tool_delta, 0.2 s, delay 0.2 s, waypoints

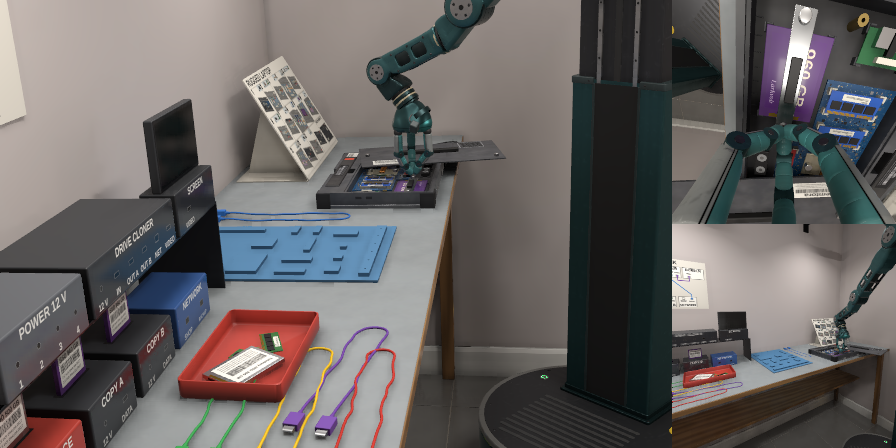R 149 550 2050, -2 100 1, -86 -2 51, 0, tips 0 -7 152, 6 3 154, -5 3 153. Base. Camera 602, -2 31 95, 100 6 0

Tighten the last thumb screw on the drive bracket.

R501500500502500401516t500515491i476486483m523487484 B500500500
